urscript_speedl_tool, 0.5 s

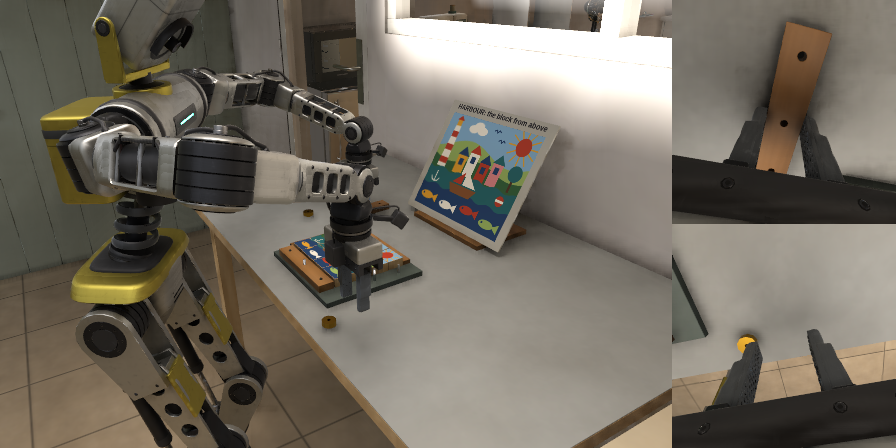R 7 514 808, 0 100 0, 50 0 -87, 45. L 39 578 1352, 1 100 0, 50 0 -87, 33. Base. Camera 601, -2 42 91, 100 5 0

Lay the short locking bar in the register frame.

speedl(in_tool([0.000, 0.000, 0.000, 0.00, 0.00, 0.00]), a=5) # right
rq_move(150) # right
speedl(in_tool([-0.010, 0.017, -0.061, 0.00, 0.00, 0.00]), a=5) # left
rq_move(200) # left
set_base([0.000, 0.000, 0.000])
